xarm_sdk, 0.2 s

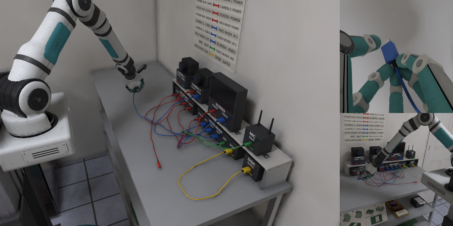R 536 478 116, 33 47 -82, -44 -69 -57, 28, tips 0 -45 147, 12 -3 148, 6 9 148, -7 9 148, -12 -3 148. Base. Camera 207 -767 755, 33 78 -53, 92 -39 0
arm.set_servo_cartesian([535.8, 478.0, 115.7, -144.9, -0.9, -33.2])
arm.set_gripper_position(151)
arm.move_thumb(0.0, -44.5, 147.0)
arm.move_index(11.9, -3.1, 148.5)
arm.move_middle(6.0, 8.6, 147.6)
arm.move_ring(-6.7, 8.7, 148.2)
arm.move_little(-11.9, -3.2, 148.5)
base.move(0.0, 0.0, 0.0)

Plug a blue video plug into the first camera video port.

arm.set_servo_cartesian([550.3, 460.8, 127.1, -145.3, -2.5, -41.7])
arm.set_gripper_position(130)
arm.move_thumb(0.0, -43.9, 147.0)
arm.move_index(-2.1, -0.2, 140.5)
arm.move_middle(4.1, 6.6, 146.0)
arm.move_ring(-4.8, 6.1, 146.7)
arm.move_little(1.8, 0.2, 140.4)
base.move(0.0, -0.1, 0.0)
